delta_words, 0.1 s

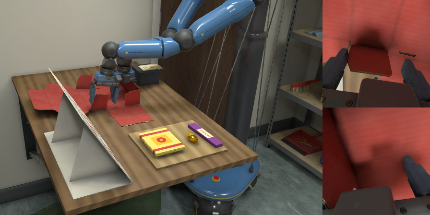R -148 724 1580, -2 100 -1, -90 -3 -44, 92. L -219 683 1423, -15 99 -7, 88 17 44, 94. Base. Camera 738, 2 44 90, 100 -5 0

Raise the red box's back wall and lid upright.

R right 1 down 11 tipaway 1 tipright 1 close 1 L right 15 up 15 away 7 tipaway 2 tipright 4 B500500500
